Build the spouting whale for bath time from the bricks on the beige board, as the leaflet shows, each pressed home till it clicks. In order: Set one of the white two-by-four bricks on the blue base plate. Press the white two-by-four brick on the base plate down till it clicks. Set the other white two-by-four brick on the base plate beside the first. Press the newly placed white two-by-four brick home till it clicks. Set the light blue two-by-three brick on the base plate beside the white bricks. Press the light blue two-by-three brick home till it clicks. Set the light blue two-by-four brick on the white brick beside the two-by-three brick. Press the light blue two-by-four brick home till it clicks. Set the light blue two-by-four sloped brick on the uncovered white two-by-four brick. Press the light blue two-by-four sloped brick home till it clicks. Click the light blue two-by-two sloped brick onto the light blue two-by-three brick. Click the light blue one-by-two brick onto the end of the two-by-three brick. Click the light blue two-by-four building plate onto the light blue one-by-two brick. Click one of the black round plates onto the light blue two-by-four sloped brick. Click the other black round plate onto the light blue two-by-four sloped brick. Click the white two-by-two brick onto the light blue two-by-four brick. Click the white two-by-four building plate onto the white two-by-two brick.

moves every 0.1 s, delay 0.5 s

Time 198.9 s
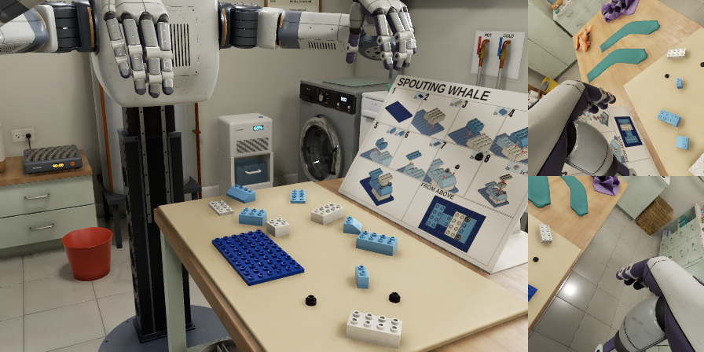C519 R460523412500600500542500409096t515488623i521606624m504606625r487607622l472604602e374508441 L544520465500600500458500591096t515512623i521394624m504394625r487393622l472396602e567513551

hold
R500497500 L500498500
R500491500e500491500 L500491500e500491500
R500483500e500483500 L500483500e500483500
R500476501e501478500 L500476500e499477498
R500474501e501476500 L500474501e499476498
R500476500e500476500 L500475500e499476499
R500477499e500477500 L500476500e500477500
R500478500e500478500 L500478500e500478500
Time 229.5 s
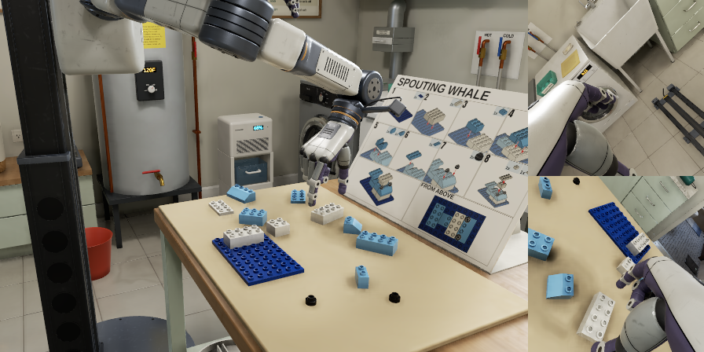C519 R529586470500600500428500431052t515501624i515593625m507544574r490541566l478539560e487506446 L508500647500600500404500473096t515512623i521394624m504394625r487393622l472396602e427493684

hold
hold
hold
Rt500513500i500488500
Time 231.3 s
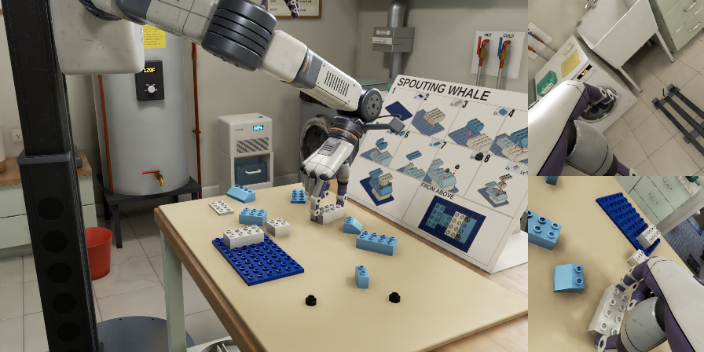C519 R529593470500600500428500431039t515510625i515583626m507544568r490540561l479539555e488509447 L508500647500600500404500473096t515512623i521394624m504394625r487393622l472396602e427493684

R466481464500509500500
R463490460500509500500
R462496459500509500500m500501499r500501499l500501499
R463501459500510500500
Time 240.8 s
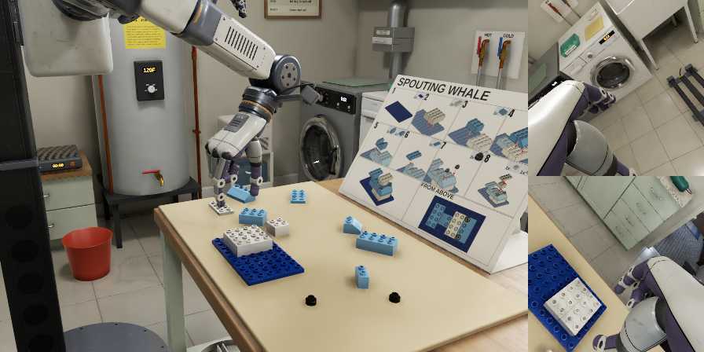C519 R487575448501600500434501425036t515511625i515580626m507544574r490540566l478540559e451488420 L468500659500600500411500454096t515512623i521394624m504394625r487393622l472396602e381493680

R503509515500490500500t499498501i499507501m500500501r500500501l501500501
R502505507
hold
R500500499500500500500t500498500
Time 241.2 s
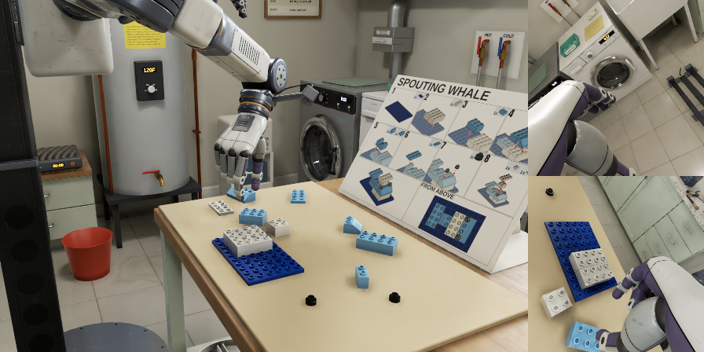C519 R491579462500600500464500407023t515519624i516570625m506544573r490540565l478539559e461494426 L468500659500600500411500454096t515512623i521394624m504394625r487393622l472396602e381493680

hold
R500501500
R501506499
R501511498500499500500
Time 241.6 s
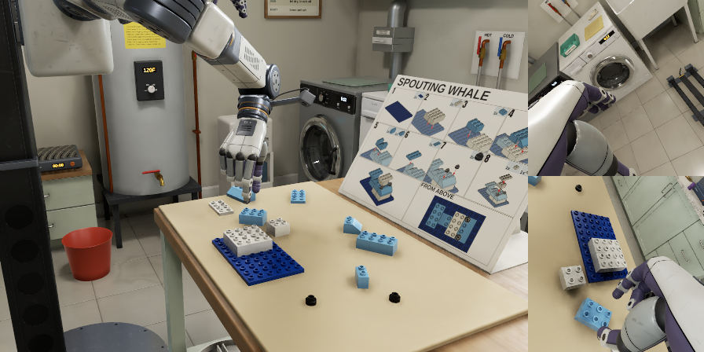C519 R492582467500600500473500404027t515518625i515576626m506544574r490540566l479539560e464497429 L468500659500600500411500454096t515512623i521394624m504394625r487393622l472396602e381493680

R501515498
R501517499
R501516500
R500514500
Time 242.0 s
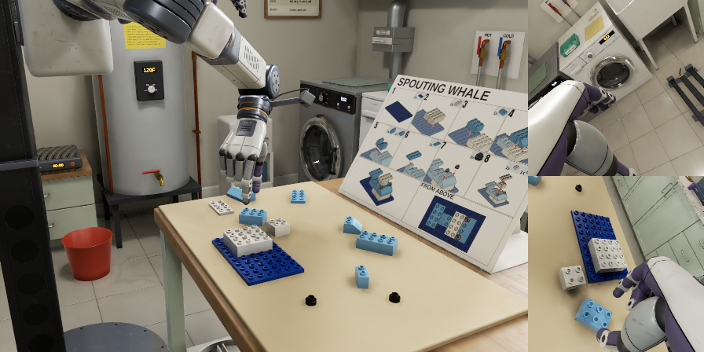C519 R492583466500600500473500404028t515517624i515577626m506544574r490540566l479539560e464497429 L468500659500600500411500454096t515512623i521394624m504394625r487393622l472396602e381493680

R500509500
R500505500
hold
R500501500
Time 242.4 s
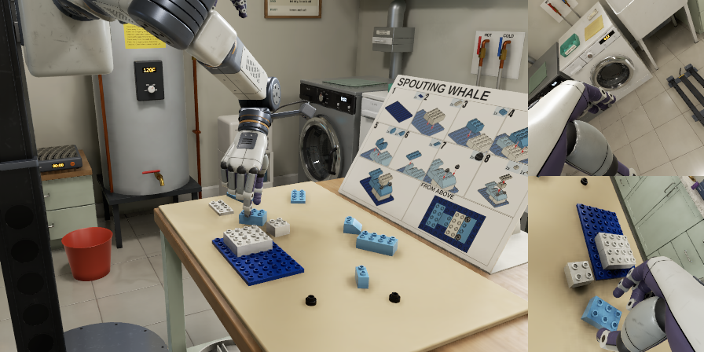C519 R492590466500600500474500404028t515517624i515577626m506544574r490540566l479539560e466499430 L468500659500600500411500454096t515512623i521394624m504394625r487393622l472396602e381493680

hold
hold
Rt500507500i500493500
Rt500513500i500487500
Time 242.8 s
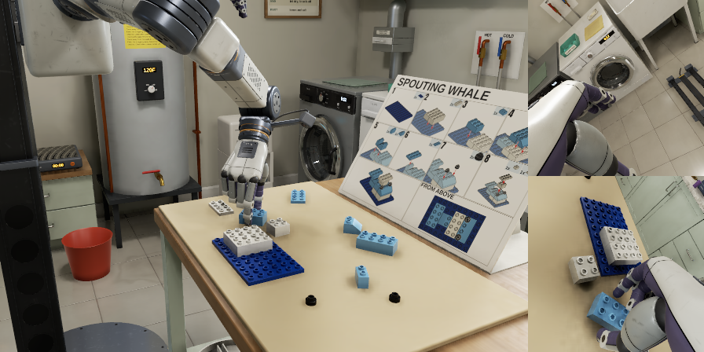C519 R492592466500600500474500404028t515517624i515577626m506544574r490540566l479539560e466500431 L468500659500600500411500454096t515512623i521394624m504394625r487393622l472396602e381493680

Rt500512500i501486500
Rt500510500i500492499
Rt501503499i501493498
Rt501511497i502486496m500500498r500500498l500500498
Rt502518494i503480493m500500497r500500497
Rt502520494m500500497r500500497l501500497
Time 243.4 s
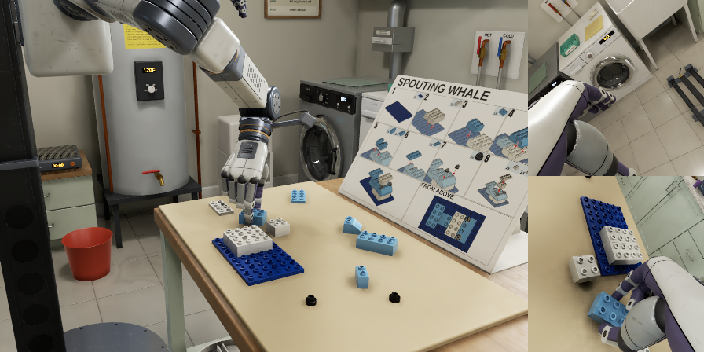C519 R492592466500600500474500404016t515525625i515568627m506544574r490540566l479539560e467500431 L468500659500600500411500454096t515512623i521394624m504394625r487393622l472396602e381493680

Rt501521494i503480494m500500497r500500497
Rm500500497r500500497l501500498
Rm500500497r500500497l500500498
Rt502520494m500500497r500500497l500500498
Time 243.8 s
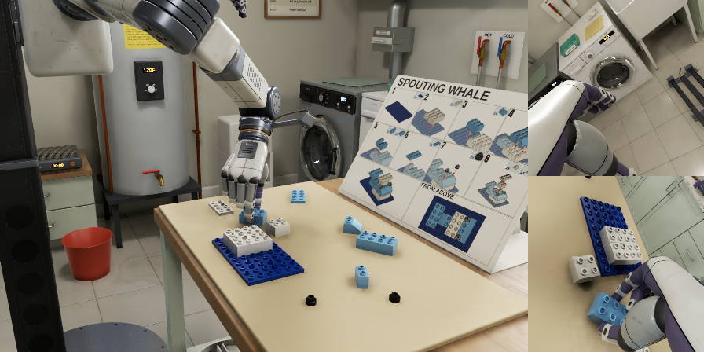C519 R492592466500600500474500404015t515525625i515566626m506544572r490540564l479539558e466500431 L468500659500600500411500454096t515512623i521394624m504394625r487393622l472396602e381493680

R500499500
R500492499m500500497r500501497l500501498
R500483497501501500500
R502474487501507500500m500500497l500501498
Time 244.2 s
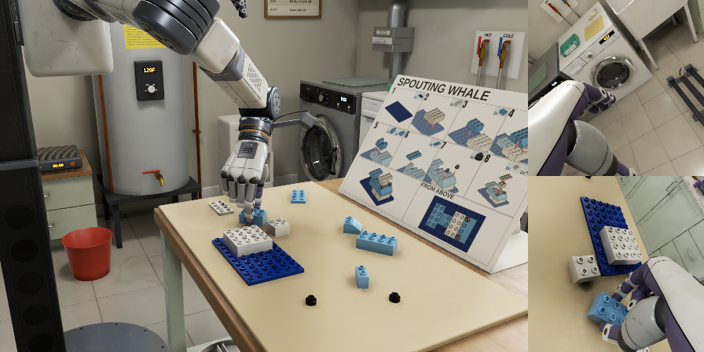C519 R492592466500600500474500404015t515525625i515566626m507544569r490540561l479539555e466500431 L468500659500600500411500454096t515512623i521394624m504394625r487393622l472396602e381493680

R504470475500514500500
R505476464500521500500m500501498r499501499l500501499
R506485457500525500500
R506492453500526501500
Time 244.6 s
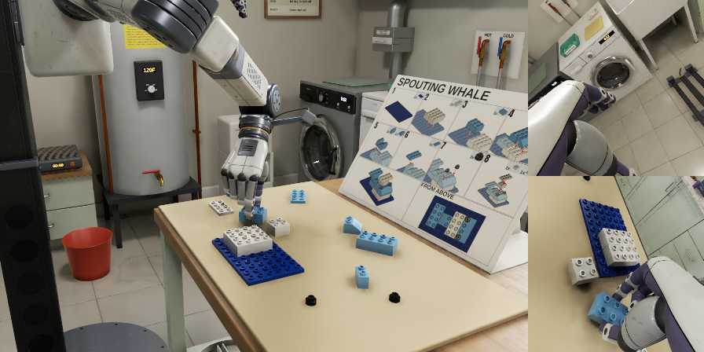C519 R492589465500600500473500404015t515526624i515566626m507544565r490540558l479540553e465499430 L468500659500600500411500454096t515512623i521394624m504394625r487393622l472396602e381493680

R507497452500527501500r500502499
R506504454499527500500
R506509455499526500500
R505516462500521500500
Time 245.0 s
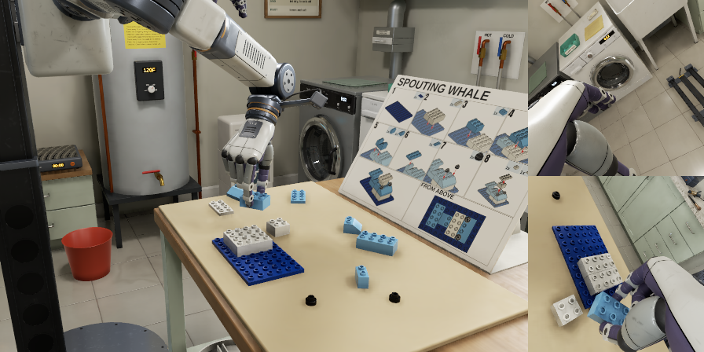C519 R494579451500600501448501415015t515526624i515566626m507545563r490541557l478541551e457492423 L468500659500600500411500454096t515512623i521394624m504394625r487393622l472396602e381493680

R504521473500515500500
R503520484500509499500
R501516494
R499508499499501500500
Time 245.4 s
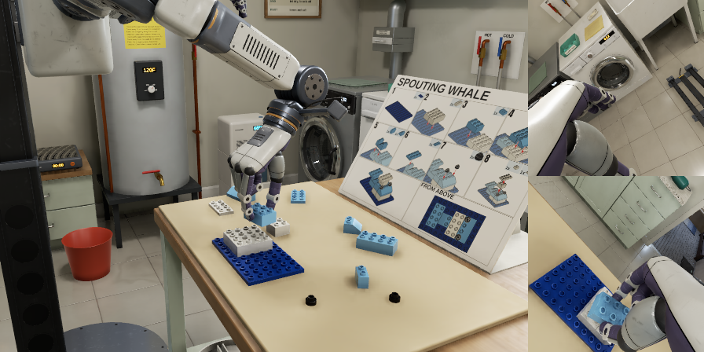C519 R496580431499600500418500442015t515526624i515566626m507545562r490543556l478541551e453490421 L468500659500600500411500454096t515512623i521394624m504394625r487393622l472396602e381493680

R499502500
R500500500500500500500
hold
hold
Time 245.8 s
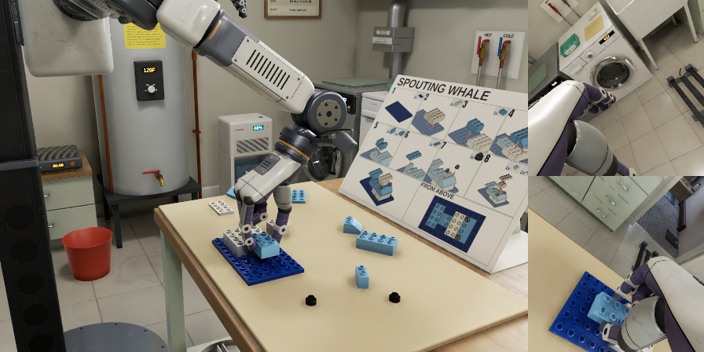C519 R497588423500600501411501455015t515526624i515566626m507545562r490543556l478541551e456492423 L468500659500600500411500454096t515512623i521394624m504394625r487393622l472396602e381493680

R499500501
R498500502
R498500502500501500500
R499501502
hold
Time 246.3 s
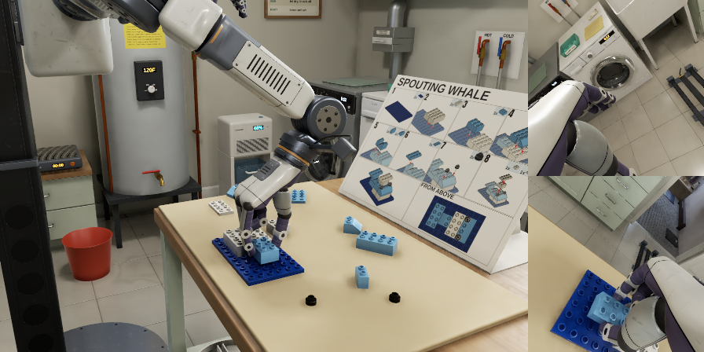C519 R497589423500600500410500456015t515526624i515566626m507545562r490543556l478541551e456492423 L468500659500600500411500454096t515512623i521394624m504394625r487393622l472396602e381493680

R500502500
R500502500
R500503500
R500504500
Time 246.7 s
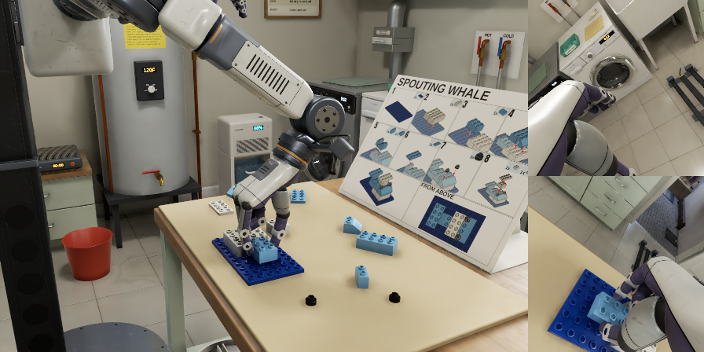C519 R496589424500600500410500456015t515526624i515566626m507545562r490543556l478541551e456492423 L468500659500600500411500454096t515512623i521394624m504394625r487393622l472396602e381493680

R500504500
R500505500
hold
R500505500
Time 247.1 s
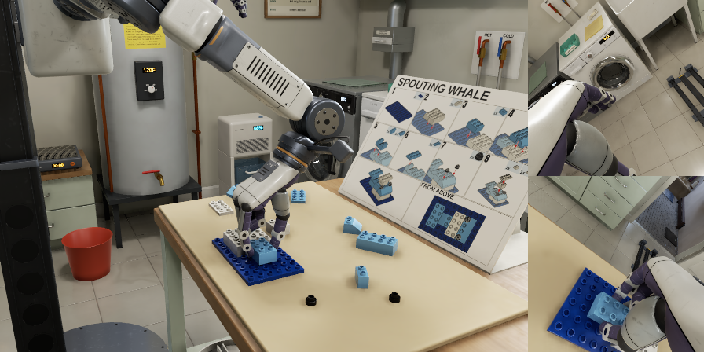C519 R496590424500600500410500456015t515526624i515566626m507545562r490543556l478541551e457493423 L468500659500600500411500454096t515512623i521394624m504394625r487393622l472396602e381493680

hold
hold
R501503500t501515497i502484496
R501500500t501505499i501495499
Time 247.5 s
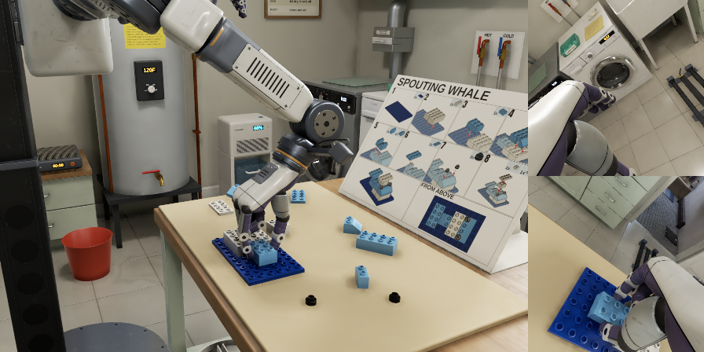C519 R496591424500600500410500456015t515526624i515566626m507545562r490543556l478541551e457493424 L467500659500600500411500454096t515512623i521394624m504394625r487393622l472396602e381493680

R500496500t500499500i500501500
R500491500t500497500i500503500
R499487500t500495500i500504500
R497487499t500493500i500508499m500499505r500498504l500499502
R491491496t500497500i500505499m500498507r500499504l501498505
R485496492m500498507r500498507l500499504
R486501492m500500506
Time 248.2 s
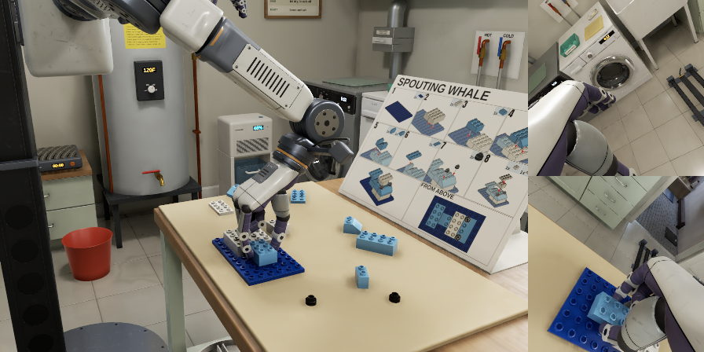C519 R496590424500600501410500456018t515524624i515568626m507545562r490543556l478541551e456492423 L468500659500600500411500454096t515512623i521394624m504394625r487393622l472396602e381493680

R490505495m500500505r500501503l500500502
R495509498r500500502
R499511500r500500502
R499515500t500502500l500500502
